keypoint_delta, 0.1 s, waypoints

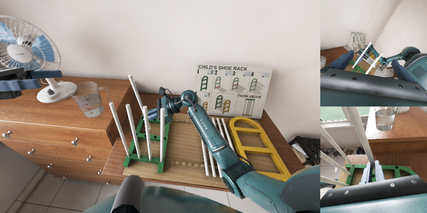R -61 424 393, -84 54 3, -4 -12 99, 10. L -301 172 301, 97 7 24, 25 -29 -92, 110. Base. Camera 581, 0 67 74, 100 0 0

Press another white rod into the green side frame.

R473519490485475521490481501 L500500500 B499500500
